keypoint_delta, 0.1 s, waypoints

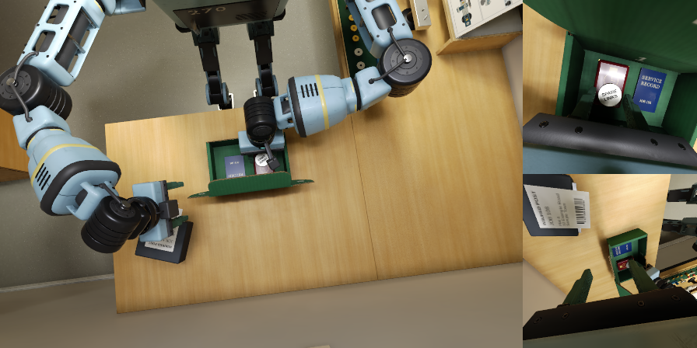R -185 727 33, 28 93 21, -12 -19 97, 65. L -2 901 165, 2 97 -26, -99 -1 -13, 49. Base. Camera 1827, 0 99 13, 100 0 0

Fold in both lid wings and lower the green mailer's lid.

R500500501501499498499501498 L502449503501500500501500500 B500500500
